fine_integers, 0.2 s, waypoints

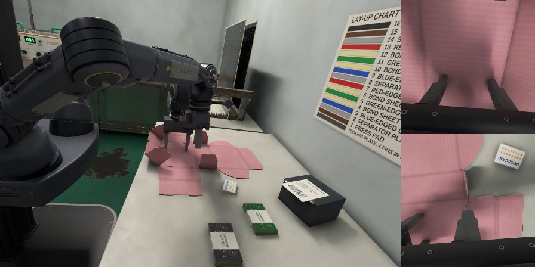R 552 -102 96, 8 0 -100, 1 -100 0, 0. L 488 28 15, 0 0 -100, -100 -1 0, 70. Base. Camera 446 -727 392, 16 91 -37, 98 -11 14
55196,-10205,9616,31377,100,1330,0,48844,2847,1481,-22335,22086,-29,7010,0,0,0

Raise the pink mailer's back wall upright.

63084,-10567,7628,31419,98,1188,0,48641,2912,630,-22239,22160,87,7046,53,-43,6
